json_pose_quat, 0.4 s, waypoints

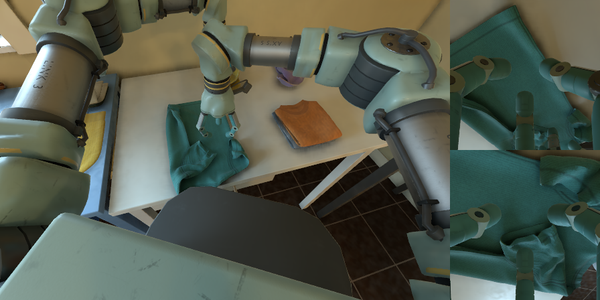R 447 129 873, 0 0 -100, -96 -28 0, 48, tips 0 -33 146, 27 16 147, -28 16 146. L 621 182 914, 0 0 -100, 48 -88 0, 31, tips 0 23 147, 20 -11 146, -20 -12 147. Base. Head 14 54. Camera 97 20 1282, 56 14 -82, 25 -97 0
{"right": {"position": [0.447, 0.129, 0.873], "rotation": [0.002, -0.799, 0.601, 0.001], "gripper": 0.048, "thumb": [0.000, -0.033, 0.146], "index": [0.027, 0.016, 0.147], "middle": [-0.028, 0.016, 0.146]}, "left": {"position": [0.621, 0.182, 0.914], "rotation": [0.002, 0.969, 0.248, 0.001], "gripper": 0.031, "thumb": [0.000, 0.023, 0.147], "index": [0.020, -0.011, 0.146], "middle": [-0.020, -0.012, 0.147]}, "base": [0.000, 0.000, 0.000], "head": [0.251, 0.948]}

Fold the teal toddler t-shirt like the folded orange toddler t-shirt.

{"right": {"position": [0.432, 0.092, 0.890], "rotation": [0.002, -0.722, 0.692, 0.001], "gripper": 0.042, "thumb": [0.000, -0.030, 0.146], "index": [0.025, 0.015, 0.147], "middle": [-0.027, 0.015, 0.147]}, "left": {"rotation": [0.001, 0.969, 0.249, 0.002], "index": [0.021, -0.011, 0.147], "middle": [-0.021, -0.012, 0.147]}, "head": [0.248, 0.948]}
